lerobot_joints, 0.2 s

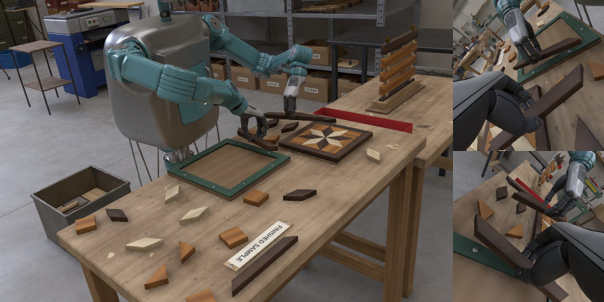R joints 94 25 -117 122 -139 42 -122, 356 11 70, 0 0 -100, 46 89 0, 21, tips 16 29 124, 21 65 125, 4 65 125. L joints 36 40 -28 107 78 -86 -44, 426 187 97, 0 0 -100, -12 99 0, 21, tips 15 -29 124, 21 -65 125, 4 -66 125. Torso joints 339. Base. Camera 1029 -1182 687, -50 75 -43, 85 51 -12
{"right_j1.pos": 94.1, "right_j2.pos": 24.9, "right_j3.pos": -116.5, "right_j4.pos": 121.6, "right_j5.pos": -139.5, "right_j6.pos": 42.1, "right_j7.pos": -122.5, "right_grip.pos": 22, "right_thumb_x.pos": 15.7, "right_thumb_y.pos": 28.7, "right_thumb_z.pos": 124.1, "right_index_x.pos": 21.0, "right_index_y.pos": 64.7, "right_index_z.pos": 125.3, "right_middle_x.pos": 4.1, "right_middle_y.pos": 65.1, "right_middle_z.pos": 124.9, "left_j1.pos": 35.8, "left_j2.pos": 40.2, "left_j3.pos": -27.5, "left_j4.pos": 107.3, "left_j5.pos": 78.4, "left_j6.pos": -85.9, "left_j7.pos": -44.1, "left_grip.pos": 22, "left_thumb_x.pos": 15.2, "left_thumb_y.pos": -28.7, "left_thumb_z.pos": 124.0, "left_index_x.pos": 20.6, "left_index_y.pos": -64.6, "left_index_z.pos": 125.0, "left_middle_x.pos": 4.1, "left_middle_y.pos": -65.6, "left_middle_z.pos": 124.6, "t1.pos": 339.3, "forward.pos": 0.0, "left.pos": 0.0, "turn_left.pos": 0.0}

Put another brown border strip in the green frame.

{"right_j1.pos": 94.2, "right_j2.pos": 24.5, "right_j3.pos": -116.5, "right_j4.pos": 121.2, "right_j5.pos": -139.2, "right_j6.pos": 42.1, "right_j7.pos": -122.5, "right_grip.pos": 7, "right_thumb_x.pos": 16.0, "right_thumb_y.pos": 37.8, "right_thumb_z.pos": 122.0, "right_index_x.pos": 21.2, "right_index_y.pos": 58.6, "right_index_z.pos": 123.3, "right_middle_x.pos": 4.1, "right_middle_y.pos": 62.2, "right_middle_z.pos": 124.0, "left_j1.pos": 35.9, "left_j2.pos": 40.3, "left_j3.pos": -27.4, "left_j4.pos": 106.9, "left_j5.pos": 78.6, "left_j6.pos": -85.9, "left_j7.pos": -44.4, "left_grip.pos": 7, "left_thumb_x.pos": 16.3, "left_thumb_y.pos": -38.2, "left_thumb_z.pos": 121.1, "left_index_x.pos": 21.2, "left_index_y.pos": -58.4, "left_index_z.pos": 123.1, "left_middle_x.pos": 4.2, "left_middle_y.pos": -63.9, "left_middle_z.pos": 123.8, "t1.pos": 339.3, "forward.pos": -14.1, "left.pos": -40.1, "turn_left.pos": 2.6}
